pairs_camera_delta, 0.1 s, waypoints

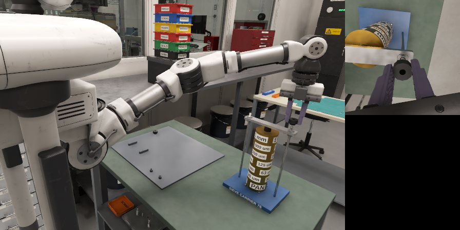R 389 14 743, -3 93 37, 87 21 -44, 26. Base. Camera 1440, 4 -93 -37

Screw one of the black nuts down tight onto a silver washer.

position x=+0 y=+7 z=+2 grip=-10 | base forward=+0 left=+0 turn_left=+0.0
